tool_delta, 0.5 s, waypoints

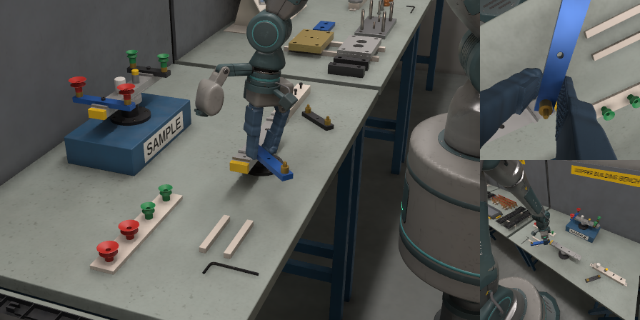R 20 622 1208, -12 99 -6, -89 -14 -44, 23. Base. Camera 744, -1 47 88, 100 1 0

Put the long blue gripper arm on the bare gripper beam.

R437515492500509431477 B500500500
